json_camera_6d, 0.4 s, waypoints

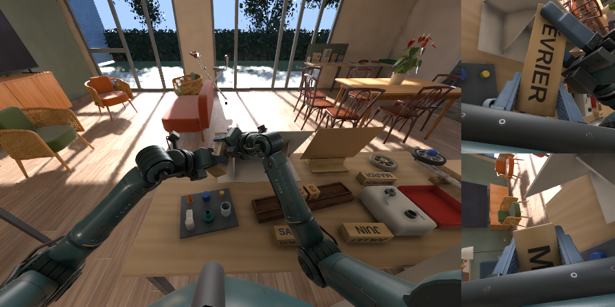R -32 -35 570, -62 -5 78, 60 60 52, 48. L -43 30 498, 55 4 84, 79 -36 -50, 48. Base. Camera 584, 0 -79 -61
{"right": {"position": [-0.032, -0.035, 0.570], "rotation": [0.496, -0.795, 0.349, 0.603, 0.605, 0.520], "gripper": 0.048}, "left": {"position": [-0.043, 0.030, 0.498], "rotation": [-0.279, -0.932, 0.231, 0.789, -0.359, -0.498], "gripper": 0.048}, "base": [0.000, 0.000, 0.000]}

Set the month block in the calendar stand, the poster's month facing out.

{"right": {"position": [-0.031, -0.035, 0.569], "rotation": [0.488, -0.799, 0.350, 0.605, 0.599, 0.524], "gripper": 0.068}, "left": {"position": [-0.044, 0.030, 0.498], "rotation": [-0.280, -0.932, 0.231, 0.790, -0.360, -0.497], "gripper": 0.038}, "base": [0.000, 0.000, 0.001]}
